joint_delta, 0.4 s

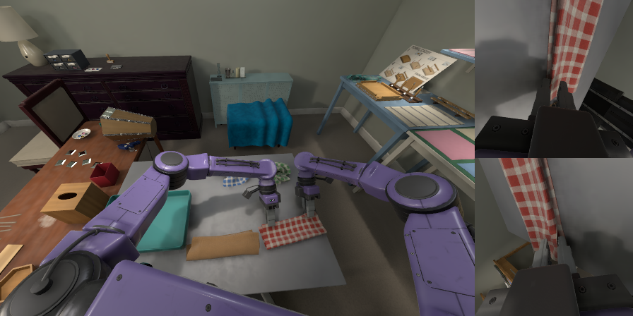R joints 95 16 44 67 -15 -114 -39, 455 -208 26, -62 -26 -74, 68 29 -67, 16. L joints 78 10 74 73 -27 -91 12, 380 -56 26, -61 -26 -75, -69 -29 67, 15. Torso joints 715. Base. Camera 126 18 668, 64 15 -75, 23 -97 0

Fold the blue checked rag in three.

R510481509460515487492505 L527505504488507474508503 B500500500
